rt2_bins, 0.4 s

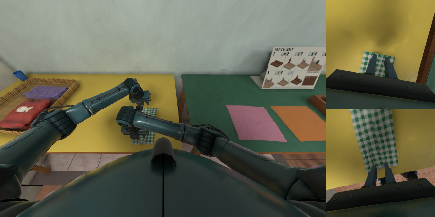R 368 115 66, 16 -6 -99, 0 -100 6, 22. L 590 115 66, 34 -15 -93, -1 -99 16, 22. Base. Head 0 50. Camera 106 0 588, 64 0 -77, 0 -100 0

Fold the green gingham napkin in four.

0 129 112 119 142 128 128 255 125 110 119 154 126 128 255 128 128 128 128 128
